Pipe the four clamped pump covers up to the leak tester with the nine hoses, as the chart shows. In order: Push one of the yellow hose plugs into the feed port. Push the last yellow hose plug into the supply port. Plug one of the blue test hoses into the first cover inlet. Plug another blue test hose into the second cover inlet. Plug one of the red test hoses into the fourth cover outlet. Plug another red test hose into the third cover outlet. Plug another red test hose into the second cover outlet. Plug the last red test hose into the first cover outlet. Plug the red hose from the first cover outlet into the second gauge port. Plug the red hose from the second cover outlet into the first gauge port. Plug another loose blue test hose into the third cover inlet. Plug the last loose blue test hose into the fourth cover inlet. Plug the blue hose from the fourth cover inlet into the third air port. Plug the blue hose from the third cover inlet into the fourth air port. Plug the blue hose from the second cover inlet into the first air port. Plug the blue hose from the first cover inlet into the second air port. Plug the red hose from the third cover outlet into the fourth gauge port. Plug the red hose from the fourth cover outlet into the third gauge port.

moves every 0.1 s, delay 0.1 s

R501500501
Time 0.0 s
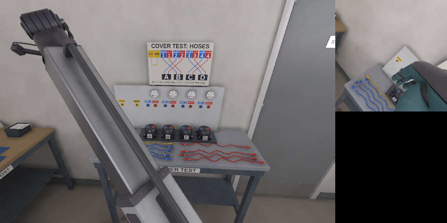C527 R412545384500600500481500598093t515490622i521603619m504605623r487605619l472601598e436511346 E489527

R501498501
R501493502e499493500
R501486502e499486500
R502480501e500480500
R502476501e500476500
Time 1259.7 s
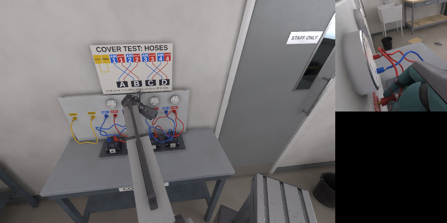C535 R470654462517573566588518457000t506546619i523559622m506533571r492529563l483529565e444616415 E436535

hold
Rt511486503i493501499m500503516r499502515l500502504
Rt512479503i491506500
Rt514475502i491509500
R498503502t505485501i493507500r499501504
Rt505484502i495504500r500501501l501501501
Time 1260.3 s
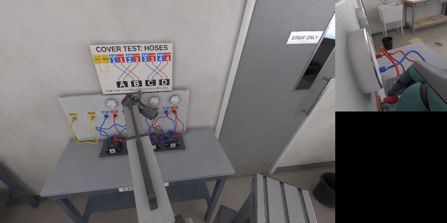C535 R470655462517573566588518457002t515535619i515567623m506536586r492531577l482531569e444616415 E436535

R498500501t504484503i498500500l500501501
Rt504483504i500498500r500501501
R498500501t504483505i501497500l500501501
R499499500t504483505
R499496500t503482505i500499500
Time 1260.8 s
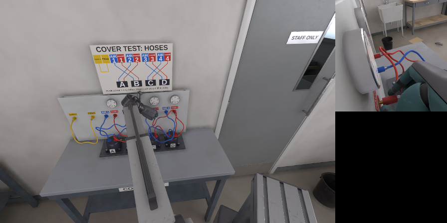C535 R470655462517573566588518457006t516532619i515568623m506536586r491532578l482532570e444616415 E436535

R499492499
R500486497t504484503
R501483496
R502482495t505490501
R502486496t505495501r500499499
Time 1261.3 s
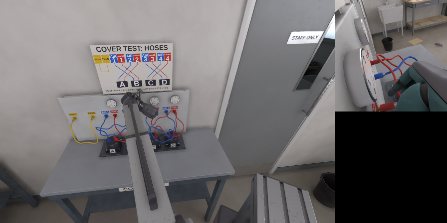C535 R471649459516573566589519457018t515519624i515567623m506536586r491532579l482532571e445612413 E436535

Rt504499500
R499499500t502503500
Rt501506499
Rt500507499
Rt503508498i506501500m499499506r499500508l502498503
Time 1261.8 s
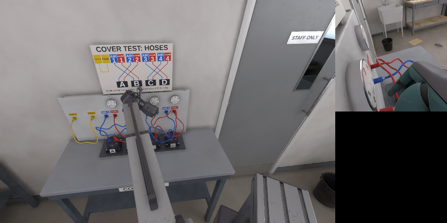C535 R472646458516573566588519457018t519519624i515567623m506536586r491531578l482532570e446609411 E436535

Rt503506499m499506512r498506513l502499505
Ri505500500m499512515r498510516l497508513
Rm499514515r499512515l496508513
Rm500516513r499514514l497510513
Rm500516512r499516512l499507509
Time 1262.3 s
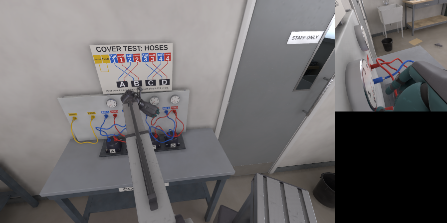C535 R472646458516573566588519457017t521526622i521568623m505548604r490542597l479537584e446609411 E436535

Rm499514510r498517511l499506507
Rm499511507r500513508l499505506
Rm499508506r500509506l500504505
Rm500507505r500507505l500504505
Rm500506505r500506505l500504505
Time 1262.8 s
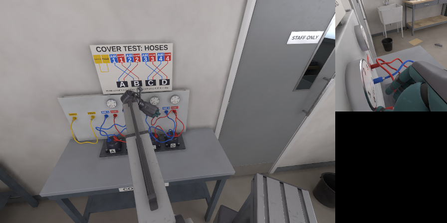C535 R472646458516573566588519457025t522527622i521568623m504565617r488561611l478545594e446609411 E436535

Rm500506504r500506504l499504504
Rr500506504l499505504
R499500499502498500500m500503502r499506504l499505504
R500502497504495500500r499506503l500505504
R500503496506492499500l499505503
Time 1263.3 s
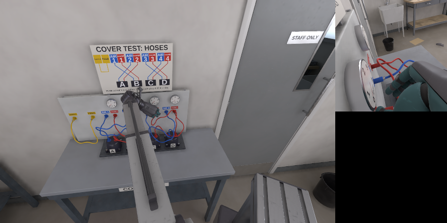C535 R472646458515572568589520459029t522527622i521568623m504574623r488571618l477553601e446609410 E436535

R500504495507490498500r500502501l499506503
R500505495508490499500l499506503
R500505495508490499500l499505502
R501504496508489498500l499506502
R501504495507489498500l499506502
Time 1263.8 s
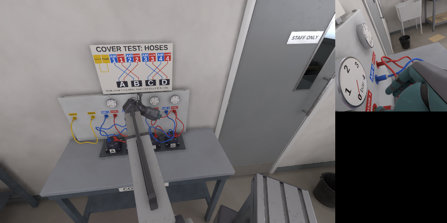C535 R472648456505563577595522476030t522527622i521568623m504574623r487574619l476561606e450615398 E436535

R501505495507489498500l499506501
R500505495507490498500l499506501
R500505495507490498500l498508500
R500505495506489498500
R500504496506489498500l498506500
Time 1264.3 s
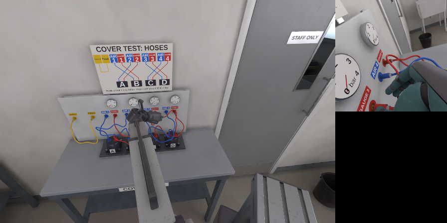C535 R473650454491553585598520498030t522527622i521568623m504574623r487574620l474570608e457622387 E436535

R501504496505491499500l499503500
R501503497504494499500
hold
R498501500500499500500
hold
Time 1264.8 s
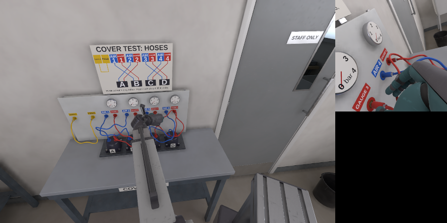C535 R473652453481546587598517513030t522527622i521568623m504574623r487574620l472576607e462626380 E436535

hold
R498503501
R497507501
R497510501
R497510501
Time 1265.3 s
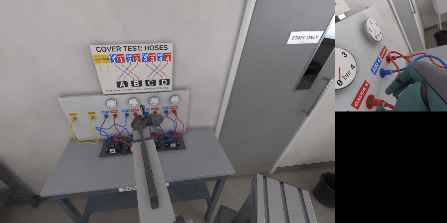C535 R472654453480546586598518513030t522527622i521568623m504574623r487574620l472576607e462627380 E436535

R497509502
R497508502
R497506501
hold
hold
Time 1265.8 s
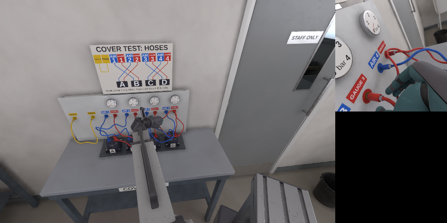C535 R471658453480546586598518513030t522527622i521568623m504574623r487574620l472576607e461631381 E436535

R499500500
hold
R498499500
R498498500
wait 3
Rt500516498i500488498
Rt500518498i500485497
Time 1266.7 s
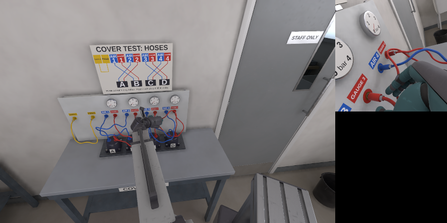C535 R471657453480547586598518513030t522527622i521568623m504574623r487574620l472576607e461630381 E436535

Ri500485497
Ri500491498
hold
hold
hold
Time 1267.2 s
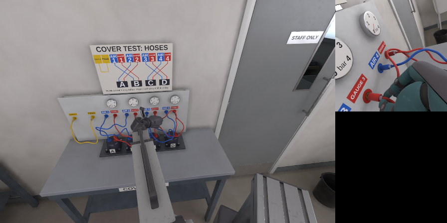C535 R471657453480546586598518513012t522539622i522557622m504574623r487574620l472576607e461630381 E436535

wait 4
R498501502
hold
hold
hold
R499500503
R499500504
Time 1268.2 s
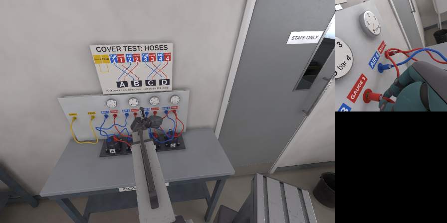C535 R471657453480546586598518513012t522539622i522557622m504574623r487574620l472576607e461631381 E436535

R499500505
R500500506
R500500507
R500500507
R500501507
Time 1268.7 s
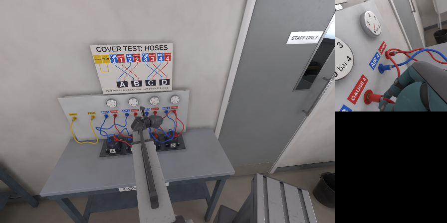C535 R472657455480547586598518513012t521538622i521555621m504574623r487574620l472576607e461631383 E436535

hold
hold
Rt502512496
Rt502517493
Rt503523490
Rt503528486
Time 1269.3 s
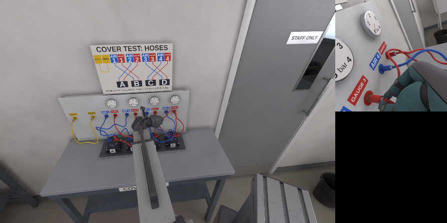C535 R472657455480546586598518513011t521538622i521554621m504574623r487574620l472576607e461631383 E436535

R499501505t504530484
R500501504t504530483
R501501504t504528483
R502501504i499490496
Rt505524484
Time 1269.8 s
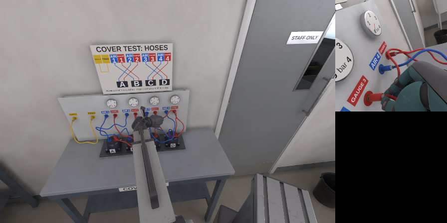C535 R473657455480546586598518513006t521546620i522559622m504574623r487574620l472576607e462631383 E436535

R501501505t505522485
R500501506t504520486i499489497
R500501506t503519486
R500501506
hold
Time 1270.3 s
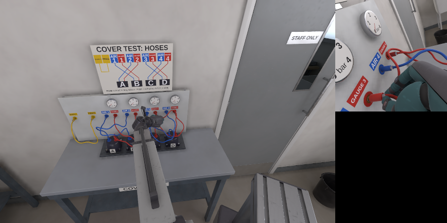C535 R477658459481546586598518512005t520546619i521559622m504574623r487574620l472576607e466631387 E436535

hold
R499501504t503521488
R499500502
R499500501t502522489
R498500500
R498499499t504498502
R499499499t503497502
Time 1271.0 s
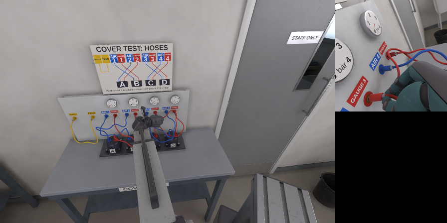C535 R477658458481546586598518512005t520547619i521559622m504574623r487574620l472576607e466631386 E436535

R499500499t502498501
Rt502500500
Rt503503498
Rt504505496
Rt505508495
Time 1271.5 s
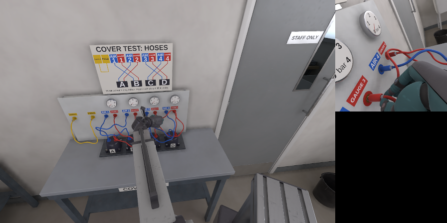C535 R472657454480547586598518513009t521542621i521557622m504574623r487574620l472576607e462630382 E436535

Rt505511494
Rt504516492
R499499499t504515492
Rt505515492
hold
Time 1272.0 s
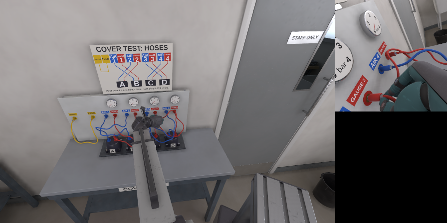C535 R472657454480547586598518513007t523542620i521555621m504574623r487574620l472576607e462630382 E436535

hold
Rt510485501i500510502
Rt512474501
Rt513475500i500510502
Rt501483500i500507500
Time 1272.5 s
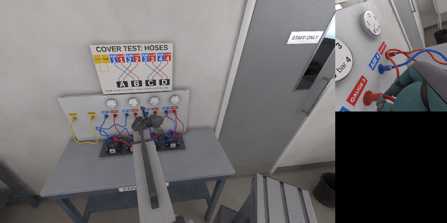C535 R473657454480547586598518513020t531533620i521561623m504574623r487574620l472576607e462630382 E436535

Rt490494501
Rt487504502i500503500
Rt490508502
Rt495508501i500500499
Rt498505500
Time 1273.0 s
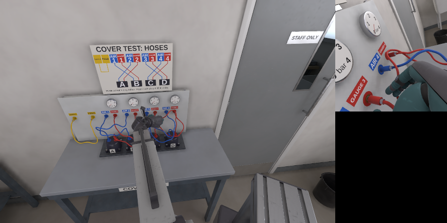C535 R473657454480547586598518513035t524521622i521568623m504574623r487574620l472576607e462630382 E436535

Rt499503500i500499500
hold
hold
R497500499
R496500498
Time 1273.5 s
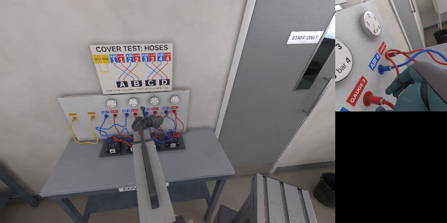C535 R473657454480547586598518513029t522527622i521568623m504574623r487574620l472576607e462630382 E436535

R496499498
R496499499
hold
hold
hold
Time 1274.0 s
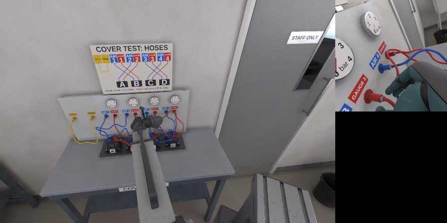C535 R471657453480547586598518513029t522527622i521567623m504574623r487574620l472576607e461630381 E436535

Rt500516499i500487498
Rt500518498i500483497
hold
hold
hold
hold
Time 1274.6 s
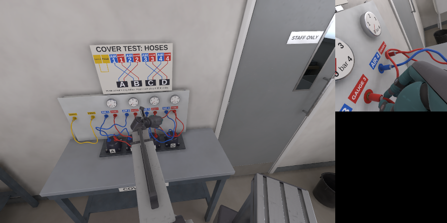C535 R471657453480547586598518513012t522539622i521557622m504574623r487574620l472576607e461630381 E436535

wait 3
R499500501
R500500501
R501500502
R502500503
hold
R500500503
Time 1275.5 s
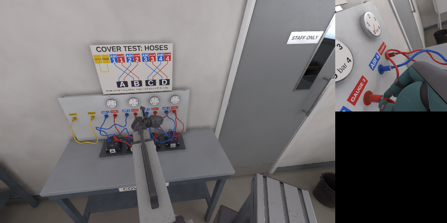C535 R472657454480547586598518513012t522539622i521557622m504574623r487574620l472576607e461630382 E436535

hold
hold
hold
R498501504
R498501506
R498501507
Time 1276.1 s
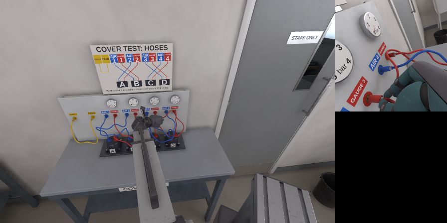C535 R472657454480547586598518513012t522539622i521557622m504574623r487574620l472576607e462630382 E436535

R498501508
R498501509
R497501509t501508498
R497501509t503512495i500492497
Rt504516493i500491497
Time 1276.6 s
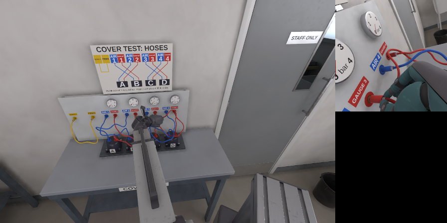C535 R472657456481547586598518513011t520540622i521557622m504574623r487574620l472576607e461630384 E436535

Rt506520491
Rt506524488
Rt507527485
Rt507529483
hold
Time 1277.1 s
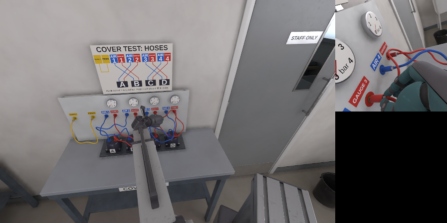C535 R472656456481547586598518512010t520542621i522559622m504574623r487574620l472576607e461630384 E436535

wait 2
R497502506
hold
R496502507
R496501509t502503498
R496501510t503504497
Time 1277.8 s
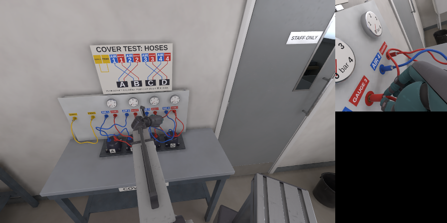C535 R472657456481546586598518512009t521543621i522560622m504574623r487574620l472576607e461630384 E436535

R497502511t504506496
R497502512t506510495
R497502512t507515494
R496502512t508517493
hold
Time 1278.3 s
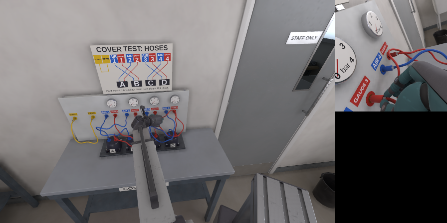C535 R472656457481547586598518512011t520540621i522558622m504574623r487574620l472576607e461630385 E436535

hold
Rt506516493
Rt507516493
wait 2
Rt511485499i500510501
Rt513479497i499510501
Rt516481496
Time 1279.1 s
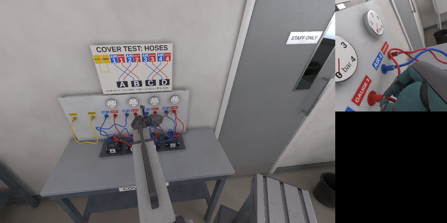C535 R472657457481546586598518512011t522541620i522559622m504574623r487574620l472576607e460630386 E436535

Rt501488499i499510500
Rt492498503i500503500
Rt488503504i500499500
Rt491505503
Ri500497500
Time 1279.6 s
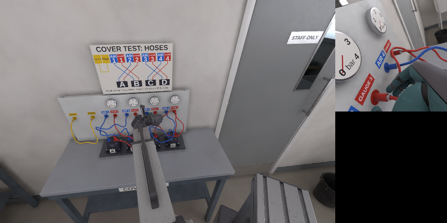C535 R471657459480547586598518513036t529522620i521572623m504574623r487574620l472576607e460630386 E436535

Rt498502501
Ri500499500
hold
hold
R501494494
R503486487498500499500
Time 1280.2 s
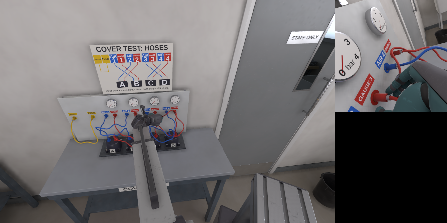C535 R471657458480547586598518513030t522526622i521568623m504574623r487574620l472576607e460630386 E436535

R505478483493499498500
R505474483487499498500
R506474484485498498500
R505477487486497499500
R503486492491497499500
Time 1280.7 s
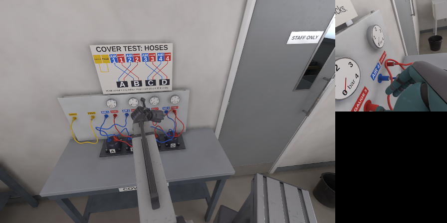C535 R475646449480562576598517512030t522526622i521567623m504574623r487574620l472576607e463617382 E436535

hold
hold
R498500501
hold
hold
R499495496500503503500t493494500i494507500m502464470r503463474l505474494
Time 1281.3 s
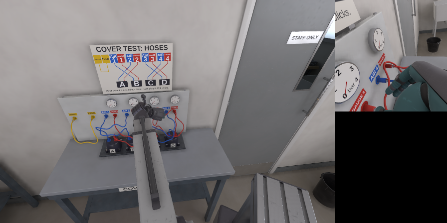C535 R475643448479566572598517513030t522526622i521567623m504574623r487574620l472576607e465611382 E436535

R500490491500505506500m502464469r504458463l509458474
R500485487500508509500l508461464
R500483483499510512500i498503500m501492488r502489481l504482471
R497485479498510513500m500498497l502496486
R493489477497510514500i500501500m500498497r500498494l502499495
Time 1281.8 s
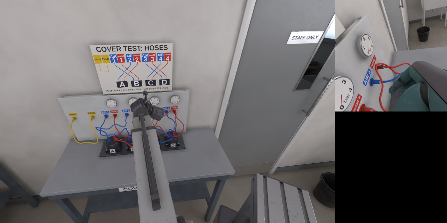C535 R476637441478563574595532501021t515520622i515575623m506538592r491533583l480533575e465605379 E436535

R487495475496510514500l501499496
R484499473494509513500m500499497r500499497l501499498
R483502471493509512500r500500498l500500499
R483502471492509512500m500500498
R483502472492509512500m500500498
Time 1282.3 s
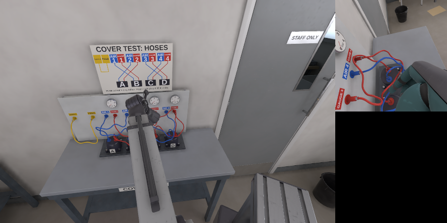C535 R469635427476564573583552481021t515520622i515575623m506537589r491531579l482532571e463597371 E436535

R484501475492508511500l501500500
R486501479493506509500m500500498
R489501485494504506500
R494501492
hold
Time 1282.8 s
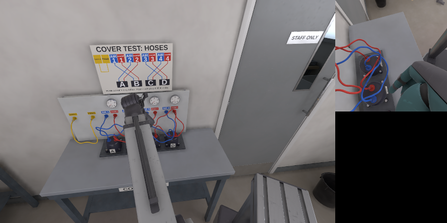C535 R463636416474569568571561465021t515520622i515575623m506537587r491531578l482532571e461593366 E436535

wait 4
R499500501
hold
hold
R498501501
hold
hold
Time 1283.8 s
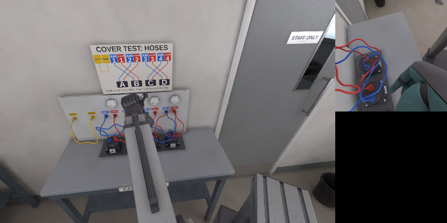C535 R463636416474569568571561465021t515520622i515575623m506537587r491531578l482532571e461593367 E436535

R497499500499497499500
R495499500499493497500
R493500500499488495500
R492500500498485494500
R491500500498483493500
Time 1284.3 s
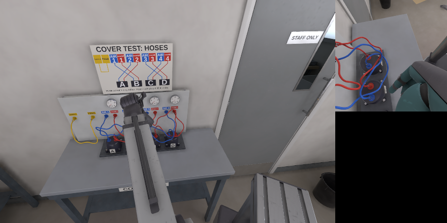C535 R461636415470571564576558472021t515520622i515575623m506537587r491531578l482532571e460593366 E436535

R490500500498482493500
R490500500497482493500
R490499500497482492500
R489499501498482492500
R489500501498483493500
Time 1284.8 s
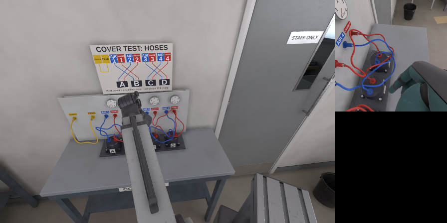C535 R456636415461578549589546496021t515520622i515575623m506537587r491531578l482532571e458593366 E436535

R490500500498483493500
R490499500498482492500
R489499500498482492500
R489500500498483492500
R489500500498483492500
